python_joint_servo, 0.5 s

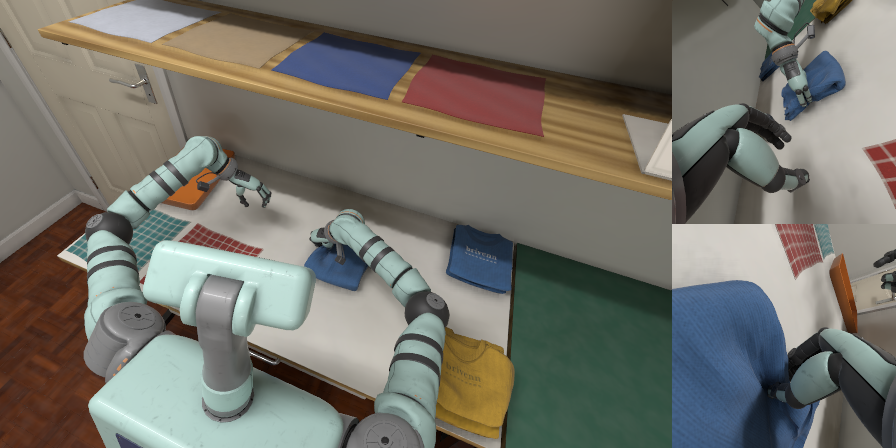R joints 90 25 -64 70 94 -64 -18, 616 78 816, 33 -8 -94, 1 100 -9, 3, tips 10 27 104, 18 41 105, 3 43 107. L joints 68 72 -32 83 137 -91 -17, 590 289 937, 3 -8 -100, -38 92 -9, 38, tips 13 -14 104, 17 -64 105, 3 -65 105. Torso joints 145. Base. Camera 4 -168 1641, 64 22 -74, 38 -92 5
right.servo_j([1.565, 0.430, -1.125, 1.224, 1.642, -1.122, -0.314])
right.gripper.move(0.003)
right.move_thumb(0.010, 0.027, 0.104)
right.move_index(0.018, 0.041, 0.105)
right.move_middle(0.003, 0.043, 0.107)
left.servo_j([1.186, 1.250, -0.560, 1.448, 2.393, -1.582, -0.304])
left.gripper.move(0.038)
left.move_thumb(0.013, -0.014, 0.104)
left.move_index(0.017, -0.064, 0.105)
left.move_middle(0.003, -0.065, 0.105)
torso.move(0.145)
base.move(0.000, 0.000, 0.000)

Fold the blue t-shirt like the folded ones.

right.servo_j([1.573, 0.443, -1.119, 1.238, 1.656, -1.135, -0.308])
right.gripper.move(0.000)
right.move_thumb(0.018, 0.069, 0.080)
right.move_index(0.014, 0.015, 0.088)
right.move_middle(0.005, 0.024, 0.096)
left.servo_j([1.186, 1.251, -0.559, 1.450, 2.393, -1.582, -0.303])
left.gripper.move(0.037)
